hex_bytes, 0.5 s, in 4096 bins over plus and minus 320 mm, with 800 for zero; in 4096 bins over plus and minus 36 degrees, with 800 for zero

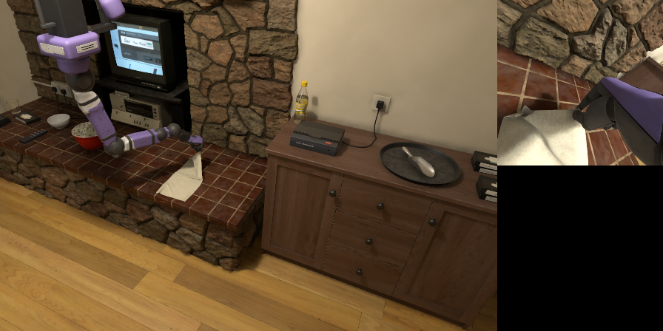R -271 1110 1778, 14 99 8, 83 -16 53, 0, tips 17 47 122, 16 59 122, 7 37 78, -8 28 64, -17 31 56. Base. Camera 1241, 2 56 83, 100 -3 0

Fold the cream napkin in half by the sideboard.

7469549776F37D296BFF38008008008008008007FB7F57F7800800800800800800800800800
